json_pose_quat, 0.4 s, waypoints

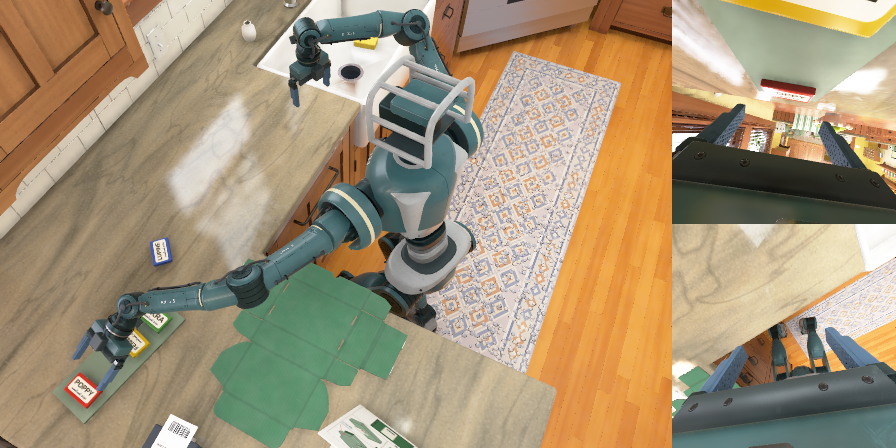R 417 5 266, 0 0 -100, 0 -100 0, 110. L 248 932 72, -3 85 -53, -100 -3 0, 103. Base. Camera -508 760 1402, 40 -36 -84, -69 -72 -2
{"right": {"position": [0.417, 0.005, 0.266], "rotation": [0.000, -1.000, 0.000, 0.000], "gripper": 0.110}, "left": {"position": [0.248, 0.932, 0.072], "rotation": [0.337, -0.630, 0.608, 0.346], "gripper": 0.103}, "base": [0.000, 0.000, 0.000]}

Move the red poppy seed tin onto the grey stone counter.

{"left": {"position": [0.246, 0.966, 0.039], "rotation": [0.340, -0.633, 0.599, 0.354]}}
